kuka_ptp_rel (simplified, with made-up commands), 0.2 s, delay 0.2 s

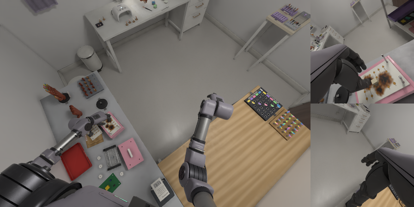R joints 20 -12 81 -12 -64 2, 597 -185 315, 0 0 -100, 100 0 0, 96, tips 15 -12 123, 26 105 124, 5 106 125, -16 106 122, -40 102 103. L joints -31 37 94 61 -29 -39, 265 435 151, 0 0 -100, -92 40 0, 25, tips 15 -27 124, 22 -66 125, 5 -67 125, -11 -40 65, -27 -37 59. Torso joints 745. Base. Camera 212 21 1052, 34 14 -93, 38 -93 0

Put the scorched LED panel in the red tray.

L: PTP_REL {A1 0.34, A2 -0.18, A3 -0.50, A4 0.36, A5 -0.08, A6 -0.61}
L: GRIP(28.0)
